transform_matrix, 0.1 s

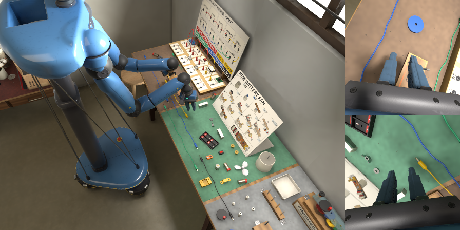R 537 -225 104, 17 -22 -96, -80 54 -26, 25. L 514 147 74, 0 55 -83, 96 24 17, 25. Base. Camera 56 -1100 1339, 23 56 -80, 93 -37 0
right matrix: -0.579 -0.798 0.167 0.537 -0.811 0.543 -0.218 -0.225 0.084 -0.261 -0.962 0.104; gripper: 0.025
left matrix: -0.296 0.955 0.003 0.514 0.796 0.245 0.554 0.147 0.529 0.166 -0.832 0.074; gripper: 0.025
base: 0.000 0.000 0.000

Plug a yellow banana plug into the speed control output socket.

right matrix: -0.576 -0.799 0.171 0.540 -0.813 0.540 -0.218 -0.222 0.082 -0.265 -0.961 0.103
left matrix: -0.146 0.989 -0.023 0.510 0.723 0.122 0.680 0.137 0.676 0.083 -0.733 0.061
